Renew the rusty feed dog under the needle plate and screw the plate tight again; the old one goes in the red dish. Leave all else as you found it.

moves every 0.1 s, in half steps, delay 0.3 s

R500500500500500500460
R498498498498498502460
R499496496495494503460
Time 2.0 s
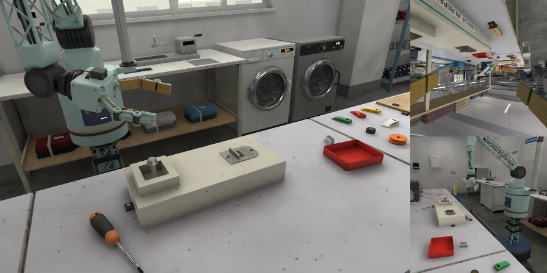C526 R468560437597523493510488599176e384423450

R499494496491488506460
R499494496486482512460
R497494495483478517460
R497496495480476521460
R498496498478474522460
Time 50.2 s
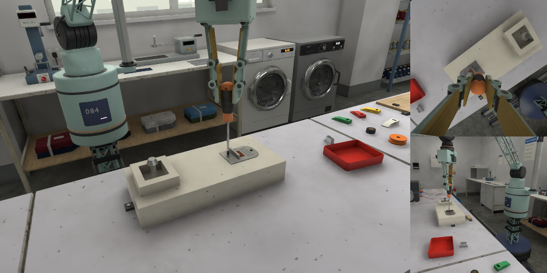C526 R512547415500600500408500540031e438410491

R500504498500582500500
R500504498500562500500
R500502500500530500500
R500502500
hold
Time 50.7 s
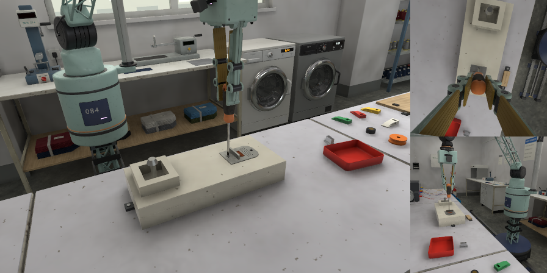C526 R512548415500600500459500591031e438410491

hold
R500502500500466500500
R500502500500430500500
R500502500500414500500
R498502502500414500500
R498502502500416500500
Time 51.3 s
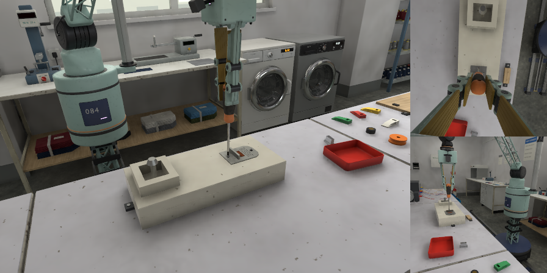C526 R512548415500600500458500591031e438411491

R498502500500416500500
R498502500500416500500
R498502500500414500500
R498502500500414500500
R500502500500416500500
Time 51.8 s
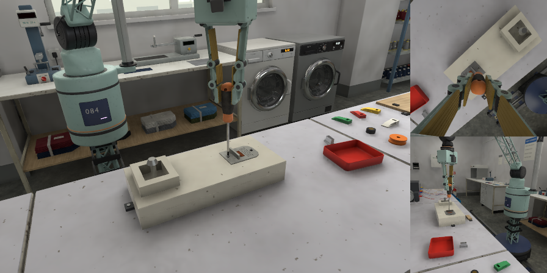C526 R512548415500600500406500535031e438410491

R498502500500416500500
R498502500500416500500
R500502498500418500500
R500502498500418500500
R500502500500416500500
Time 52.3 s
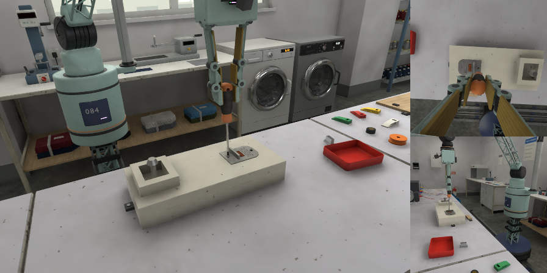C526 R511548415500600500409500458031e437410491

R500502498500416500500
R498502498500416500500
R500502498500416500500
R500502498500418500500
R500502498500418500500
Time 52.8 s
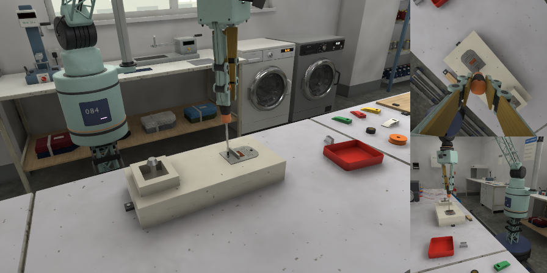C526 R511548415500600500465500406031e437410490

R500502498500416500500
R500502500500416500500
R502502500500416500500
R502502498500416500500
R502502498500418500500
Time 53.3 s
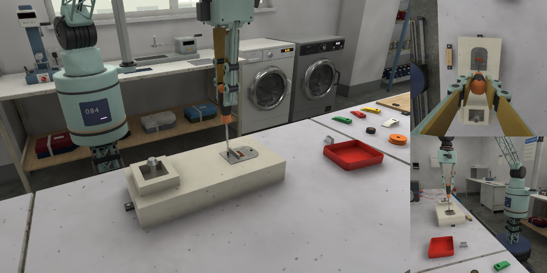C526 R511548414500600500541500409031e437410490

R500502498500418500500
R502502500500416500500
R502502500500416500500
R502502500500416500500
R502502500500416500500
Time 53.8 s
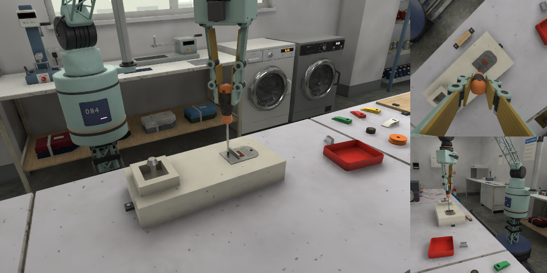C526 R512548414500600500593500464031e438411490

R502502500500418500500
R500502500500436500500
R500502500500468500500
hold
hold
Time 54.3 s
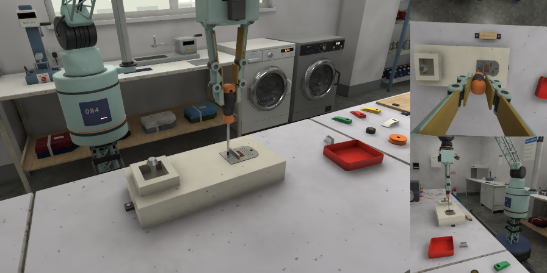C526 R512547414500600500591500540031e438411490

R500500498500516500500
R500496498500536500500
R500496498500558500500
R498496500500572500500
R498498500500580500500
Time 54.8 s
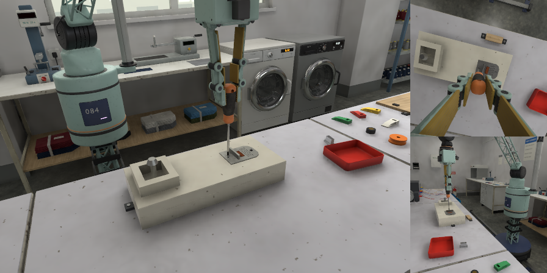C526 R512547414500600500587500550031e438411490

R498498500500582500500
R498498500500582500500
R498500500500580500500
R498500500500580500500
R500500502500580500500
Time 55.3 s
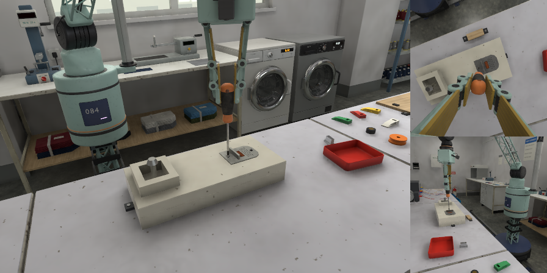C526 R512547414500600500599500487031e438410490

R500498502500580500500
R500498502500582500500
R498500500500582500500
R498500502500580500500
R500500502500580500500
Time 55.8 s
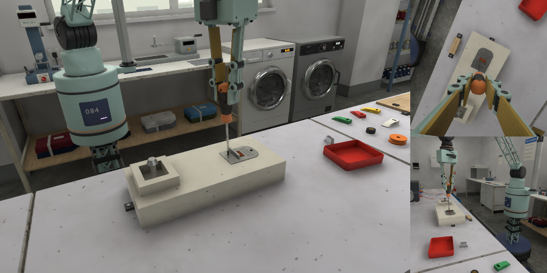C526 R511547414500600500563500423031e437410490

R500500502500582500500
R500500502500582500500
R500500502502580500500
R502500502502580500500
R502500500500582500500
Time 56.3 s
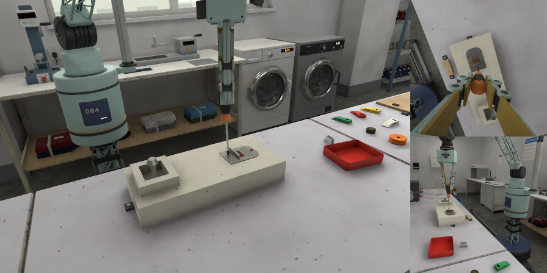C526 R511547415500600500492500400031e437410491

R500498502500582500500
R500498502500580500500
R502500500500580500500
R502500500500582500500
R502500500500582500500
